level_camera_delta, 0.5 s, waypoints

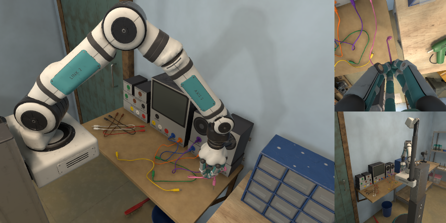R 204 652 572, 0 100 0, -36 0 -93, 0, tips 0 -6 147, 11 -1 147, 4 6 150, -7 7 149, -10 -2 151. Base. Camera 853, 4 55 83, 100 -7 0

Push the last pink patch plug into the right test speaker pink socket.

R500508506501500500511t500515491i480503488m487480484r515481484l526508484 B500500500
